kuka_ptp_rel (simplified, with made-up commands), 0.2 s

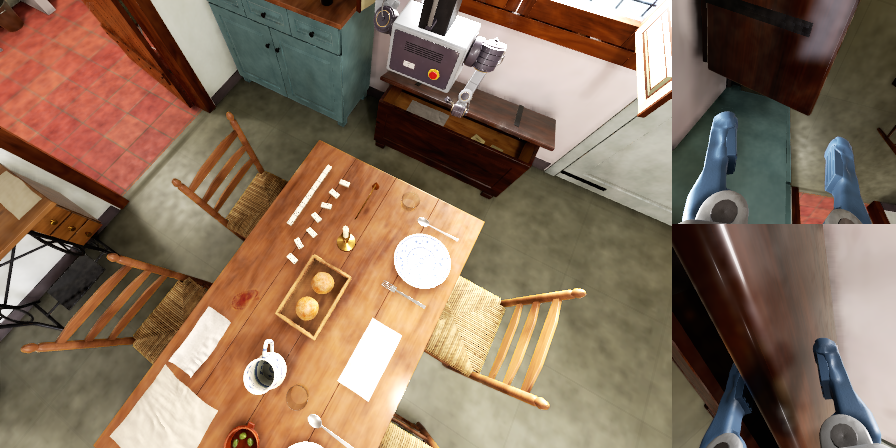R joints 65 2 5 108 8 92 -87, 230 -214 620, 75 0 -66, 66 0 75, 47. L joints 142 16 47 123 49 -30 -84, 318 138 930, 0 9 -100, -100 1 0, 72. Torso joints 419. Base. Camera -1097 -261 1927, 27 21 -94, 52 -85 -5

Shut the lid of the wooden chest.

R: PTP_REL {A1 -8.16, A2 -1.10, A3 -0.90, A4 -11.00, A5 -0.32, A6 -1.11, A7 0.88}
R: GRIP(46.6)
L: PTP_REL {A1 0.00, A2 0.00, A3 -0.04, A4 -0.07, A5 0.01, A6 -0.01, A7 -0.08}
